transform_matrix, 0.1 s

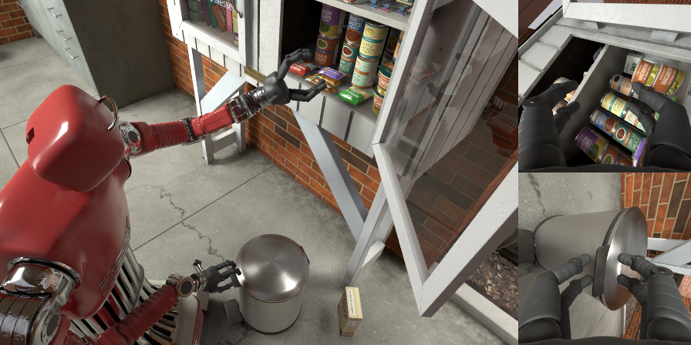R 400 164 356, 65 50 -57, 46 34 82, 38, tips 18 -27 147, 18 27 146, -18 27 146, -18 -27 146. L 637 404 1080, 86 8 51, 51 -16 -84, 78, tips 18 47 147, 18 -47 147, -18 -47 147, -18 47 147. Camera 524 -444 1522, -3 71 -71, 100 5 1
right matrix: -0.604 0.459 0.652 0.400 0.797 0.344 0.496 0.164 0.003 0.819 -0.573 0.356; gripper: 0.038; thumb: 0.018 -0.027 0.147; index: 0.018 0.027 0.146; middle: -0.018 0.027 0.146; ring: -0.018 -0.027 0.146
left matrix: -0.007 0.512 0.859 0.637 -0.984 -0.156 0.084 0.404 0.177 -0.845 0.505 1.080; gripper: 0.078; thumb: 0.018 0.047 0.147; index: 0.018 -0.047 0.147; middle: -0.018 -0.047 0.147; ring: -0.018 0.047 0.147

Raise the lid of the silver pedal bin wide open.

right matrix: -0.611 0.456 0.647 0.407 0.792 0.348 0.502 0.168 0.004 0.819 -0.574 0.367
left matrix: -0.007 0.513 0.858 0.637 -0.984 -0.155 0.084 0.404 0.177 -0.844 0.506 1.080
